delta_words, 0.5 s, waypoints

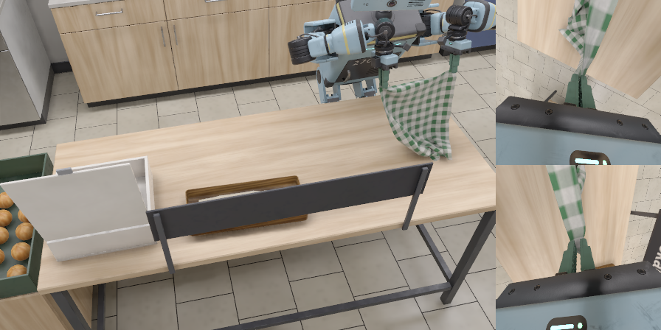R 480 1069 1462, 10 96 -28, 31 -29 -90, 8. L 770 1071 1549, 8 96 -28, -32 29 90, 2. Base. Camera 1386, -2 71 70, 100 3 0

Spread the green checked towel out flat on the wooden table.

R left 8 up 26 near 7 tipnear 5 cw 6 tipright 2 close 3 L left 3 up 27 near 25 tipnear 6 cw 6 tipright 3 close 2 B500500500
